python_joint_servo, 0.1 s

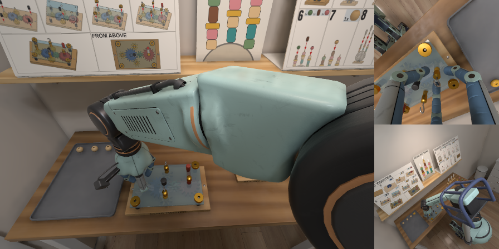R joints -47 11 95 -12 65 28, 360 329 73, 1 -1 -100, 92 40 1, 33, tips 0 -25 147, 22 13 147, -21 12 146. Torso joints 28. Base. Head -3 42. Camera 105 206 518, 74 -4 -67, -5 -100 0
arm.servo_j([-0.818, 0.197, 1.655, -0.208, 1.127, 0.482])
arm.gripper.move(0.033)
arm.move_thumb(0.000, -0.025, 0.147)
arm.move_index(0.022, 0.013, 0.147)
arm.move_middle(-0.021, 0.012, 0.146)
torso.move(0.028)
base.move(0.000, 0.000, 0.000)
head.move(-0.051, 0.733)

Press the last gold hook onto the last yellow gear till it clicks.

arm.servo_j([-0.822, 0.188, 1.638, -0.206, 1.153, 0.480])
arm.move_thumb(0.000, -0.024, 0.147)
arm.move_index(0.022, 0.012, 0.147)
arm.move_middle(-0.022, 0.013, 0.146)
